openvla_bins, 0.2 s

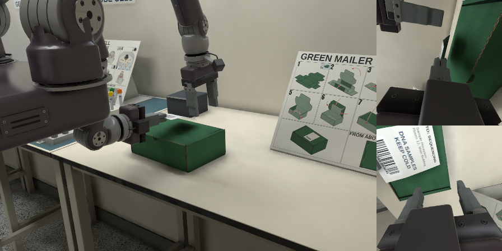R 43 -52 1105, 14 91 39, 69 -37 62, 70. L -78 -23 1099, 69 -20 70, 0 96 27, 0. Base. Camera 448, -6 -95 -32

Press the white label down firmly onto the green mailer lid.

118 126 141 128 127 128 81 129 136 131 130 129 125 0 128 128 128
